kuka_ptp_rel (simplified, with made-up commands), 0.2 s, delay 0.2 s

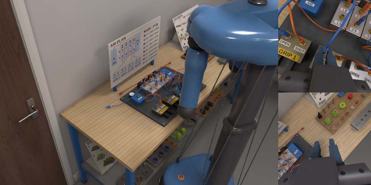R joints -10 18 124 -12 -109 11, 572 -176 365, 56 -10 -82, -15 -99 2, 24. L joints -34 -25 114 -39 -83 83, 341 205 92, 44 45 -78, 71 -70 0, 11. Torso joints 841. Base. Camera -840 854 1279, 70 -26 -66, -33 -94 2

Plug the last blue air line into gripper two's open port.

L: PTP_REL {A1 0.48, A2 -0.22, A3 -0.63, A4 0.49, A5 1.37, A6 -0.19}
L: GRIP(0.5)
